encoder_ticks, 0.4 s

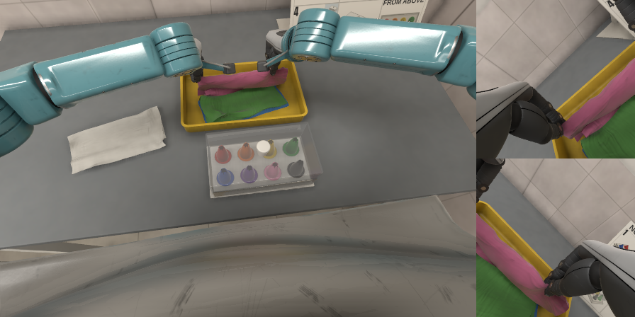R joints 74 41 -86 104 31 -65 72, 558 -164 98, 10 1 -99, 99 5 10, 0, tips 13 41 126, 22 49 125, 4 50 127. L joints 74 17 -86 91 27 -77 79, 559 28 97, 10 1 -100, -100 0 -10, 0, tips 13 -43 124, 21 -49 125, 4 -44 124. Torso joints 334. Base. Head -9 66. Camera 118 -9 547, 40 -6 -91, -15 -99 0
2886,2518,1070,3227,2398,1308,2862,0,13,41,126,22,49,125,4,50,127,2885,2242,1071,3083,2354,1167,2946,0,13,-43,124,21,-49,125,4,-44,124,334,0,0,2048,1950,2797

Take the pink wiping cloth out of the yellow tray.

2941,2506,1091,3199,2469,1293,2814,0,19,78,109,19,27,114,6,36,119,2927,2235,1108,3066,2402,1150,2899,0,19,-72,109,19,-27,115,5,-36,119,334,0,0,2048,1950,2797
